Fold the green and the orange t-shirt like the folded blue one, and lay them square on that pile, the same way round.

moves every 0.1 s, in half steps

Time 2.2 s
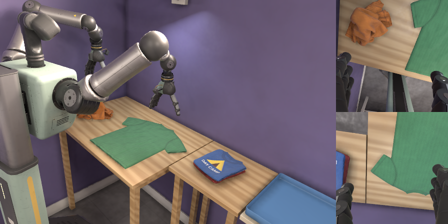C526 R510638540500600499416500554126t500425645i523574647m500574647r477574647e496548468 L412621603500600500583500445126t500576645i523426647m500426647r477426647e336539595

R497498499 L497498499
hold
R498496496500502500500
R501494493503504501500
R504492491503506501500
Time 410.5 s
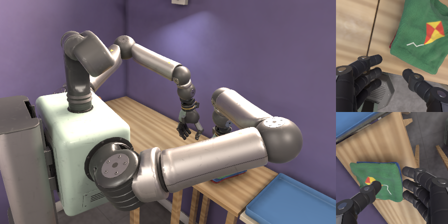C526 R569652459517594530413529459035t500473645i523525647m500525647r477525647e569574366 L542654504520597511577492436034t500527645i523475647m500475647r477475647e462562524

R479496479504504509500 L488500477521582521500
R480496479503504510500 L488498477521574519500
R480496479502504508500 L489500479520570517500
R482496482501502506500 L490500480517562516500e519476462
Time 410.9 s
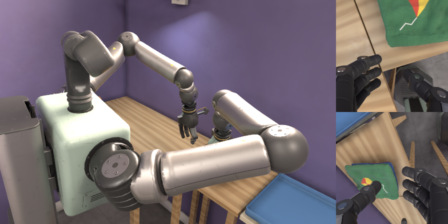C526 R565651454512594532410524463035t500473645i523525647m500525647r477526647e569575360 L540654499513598517529512405035t500527645i523474647m500474647r477474647e467557516

R483496484503502505500 L491500482515552513500
R484496486503504505500 L490498485512546510500
R487496487 L491498487509536509500
R489498492500502504500i500501500 L493500490508528507500
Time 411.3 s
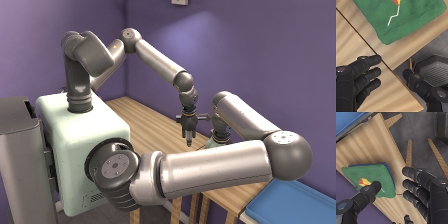C526 R562651451509594533409521465035t500473645i523525647m500525647r477526647e569576356 L538654496511597522494522403035t500527645i523474647m500474647r477474647e470553511

R491498496e500498491 L495500494504520504500
R494498496501500502500e498496496 L496498496504512503500
hold
hold
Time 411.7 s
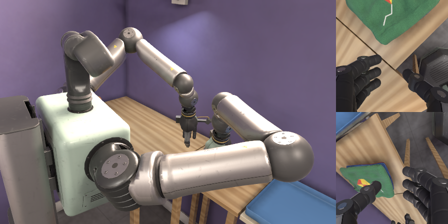C526 R561651450508594533408520465035t500473645i523526647m500525647r477526647e569576355 L538654495511597524483525405035t500527645i523474647m500474647r477474647e470552509

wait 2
R497498499
B499504502
B498515509
B495529519
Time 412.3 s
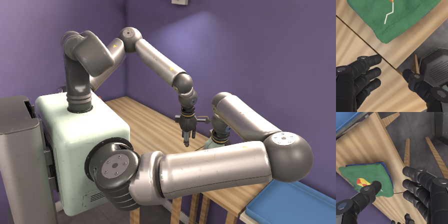C526 R560651452507594534409520465035t500473645i523526647m500525647r477526647e567576358 L536654497510596524484526405035t500527645i523474647m500474647r477474647e467552511

B492543529
B490553535
B489557537
B490555536
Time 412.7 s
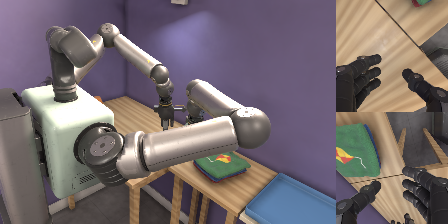C526 R537651480504594534413520456035t500473645i523526647m500525647r477526647e555575386 L509655523509597524493525403035t500527645i523474647m500474647r477474647e440552528

B491547531
B493537525
B496522515
B499509507
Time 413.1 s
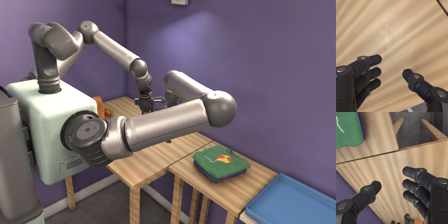C526 R519650499502594534416520449035t500473645i523526647m500525647r477526647e544576406 L487654539507597525501525403035t500527645i523474647m500474647r477474647e420552539

B502508506
B506518513
B509533521
B512545529
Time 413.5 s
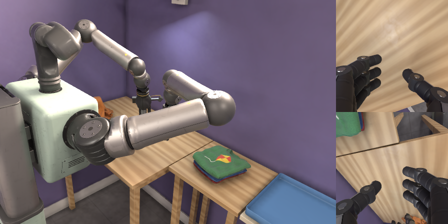C526 R515651507499594535418519446035t500473645i523526647m500525647r477526647e541576418 L482654546505596526504526404035t500527645i523474647m500474647r477474647e412552547

B513554534
B515559538
B515561538
B515560538
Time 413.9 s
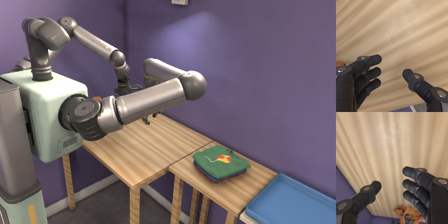C526 R489651543496594534425520437035t500473645i523526647m500525647r477526647e528576455 L452655578503597526515525404035t500527645i523474647m500474647r477474647e384552568

B514557537
B513553535
B511544529
B509534523
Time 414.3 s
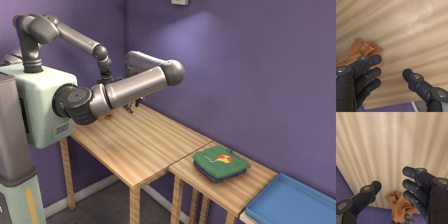C526 R464651570493594533431520430035t500473645i523526647m500525647r477526647e512576486 L424655601500597526525525406035t500527645i523474647m500474647r477474647e358552585

B506522515
B503509507
hold
hold
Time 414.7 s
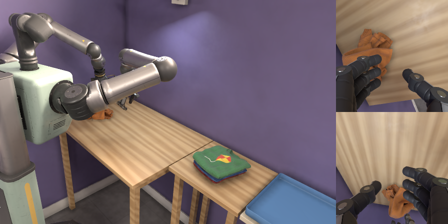C526 R458651577492594533433520428035t500473645i523526647m500525647r477526647e507576494 L417654607500597526527525407035t500527645i523474647m500474647r477474647e350552588

hold
hold
hold
hold
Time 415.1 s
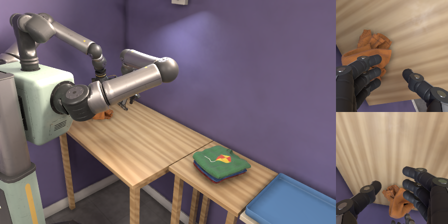C526 R458651576492594533433520428035t500473645i523526647m500525647r477526647e507576494 L417655607499597526527525407035t500527645i523474647m500474647r477474647e351552588

hold
hold
hold
L498500505500498500500t500501500
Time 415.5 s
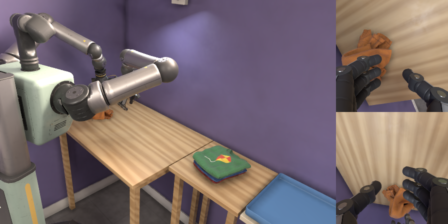C526 R458651576492594533433520428035t500473645i523526647m500525647r477526647e507576494 L417654606499597526527525407035t500527645i523474647m500474647r477474647e351552588

L497502513499496498500i500499500m500499500r500499500
L498506523498494496500t500503500i500497500m500498500r500497500
L498508532498492496500t500501500i500499500m500499500r500499500
L500508540496492497500t500503500i500497500m500497500r500497500
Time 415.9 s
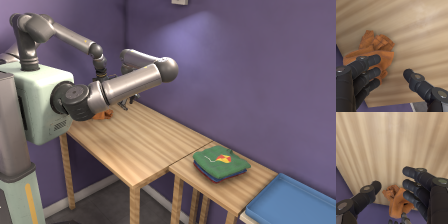C526 R458651576492594533433520428035t500473645i523526647m500525647r477526647e507576494 L417656611500597525532524408038t500529645i523472647m500473647r477473647e350554590

L501510547496490497500t500501500i500499500m500499500r500499500
L501514551497488495500t500504500i500497500m500497500r500497500
L501514551497488495500t500501500i500499500m500499500r500499500
L501516551496486496500t500504500i500497500m500497500r500497500
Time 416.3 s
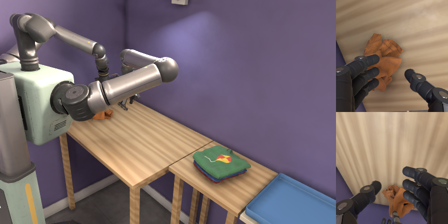C526 R458651576492594533433520428035t500473645i523526647m500525647r477526647e507576494 L418659622501598522540520411043t500531645i523470647m500471647r477471647e350559593

L502516548497488495500t500501500i500499500m500499500r500499500
L501518542497490495500t500504500i500497500m500497500r500497500
L499516538498490496500t500501500i500499500m500499500r500499500
L498520532496492497500t500503500i500497500m500497500r500497500
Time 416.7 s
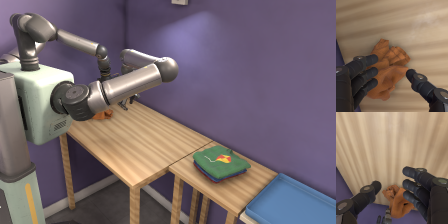C526 R458651576492594533433520428035t500473645i523526647m500525647r477526647e507576494 L419663632502598519548516414047t500533645i523468647m500469647r477468647e351564596

L500524527496494497500t500501500i500499500m500499500r500499500
L500532527496494497500t500503500i500497500m500497500r500497500
L500534527497492499500t500501500i500499500m500499500r500499500
L500538527497492499500t500503500i500498500m500498500r500498500
